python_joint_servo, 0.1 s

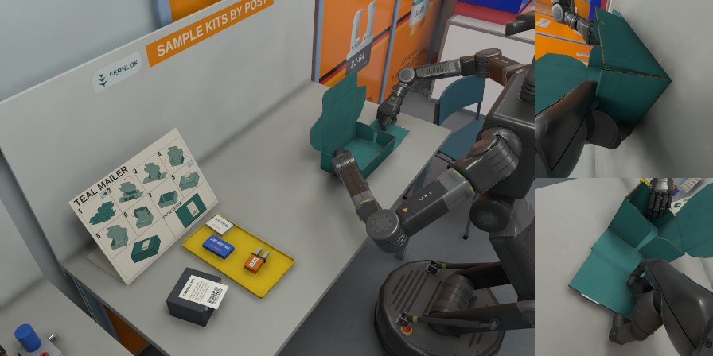R joints 67 55 -85 81 122 -57 -79, 462 -247 -1, 2 9 -100, 6 99 9, 31, tips 16 15 107, 16 78 108, 6 44 74, -10 40 66, -21 39 60. L joints 41 48 -54 101 80 -40 -71, 496 134 21, 56 -12 -82, 7 99 -10, 3, tips 12 -35 124, 22 -53 123, 5 -54 124, -13 -56 122, -28 -57 109. Torso joints 327. Base. Camera -65 1311 1125, 45 -60 -66, -81 -59 -2
right.servo_j([1.163, 0.962, -1.477, 1.405, 2.129, -0.998, -1.382])
right.gripper.move(0.031)
right.move_thumb(0.016, 0.015, 0.107)
right.move_index(0.016, 0.078, 0.108)
right.move_middle(0.006, 0.044, 0.074)
right.move_ring(-0.010, 0.040, 0.066)
right.move_little(-0.021, 0.039, 0.060)
left.servo_j([0.713, 0.830, -0.949, 1.759, 1.388, -0.701, -1.245])
left.gripper.move(0.003)
left.move_thumb(0.012, -0.035, 0.124)
left.move_index(0.022, -0.053, 0.123)
left.move_middle(0.005, -0.054, 0.124)
left.move_ring(-0.013, -0.056, 0.122)
left.move_little(-0.028, -0.057, 0.109)
torso.move(0.327)
base.move(0.000, 0.000, 0.000)

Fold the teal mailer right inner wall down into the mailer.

right.servo_j([1.163, 0.941, -1.476, 1.416, 2.127, -0.990, -1.360])
right.gripper.move(0.019)
right.move_thumb(0.016, 0.016, 0.107)
left.servo_j([0.690, 0.829, -0.953, 1.757, 1.370, -0.666, -1.260])
left.gripper.move(0.000)
left.move_thumb(0.020, -0.077, 0.101)
left.move_index(0.020, -0.038, 0.115)
left.move_middle(0.005, -0.046, 0.119)
left.move_ring(-0.012, -0.050, 0.119)
left.move_little(-0.027, -0.053, 0.108)
torso.move(0.326)
